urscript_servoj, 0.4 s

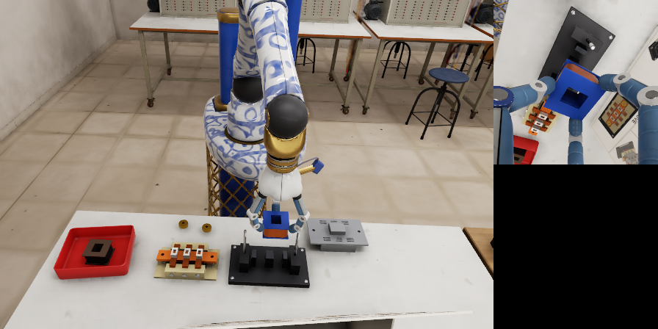R joints 10 25 7 99 -3 56 12, 522 -29 171, -1 1 -100, 97 -22 -1, 57, tips 0 -34 146, 33 19 146, -33 19 146. Torso joints 573. Base. Camera 1026 -203 703, -79 16 -59, 18 98 3
servoj([0.1678, 0.4438, 0.1305, 1.7223, -0.0559, 0.9858, 0.2058])
rq_move(153)
set_thumb([0.000, -0.034, 0.146])
set_index([0.033, 0.019, 0.146])
set_middle([-0.033, 0.019, 0.146])
set_torso([0.573])
set_base([0.000, 0.000, 0.0000])

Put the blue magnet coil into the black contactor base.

servoj([0.1641, 0.5411, 0.1133, 1.7974, -0.0739, 0.8178, 0.2093])
rq_move(179)
set_thumb([0.000, -0.022, 0.142])
set_index([0.009, 0.010, 0.138])
set_middle([-0.010, 0.010, 0.138])
set_base([0.000, 0.000, 0.0003])
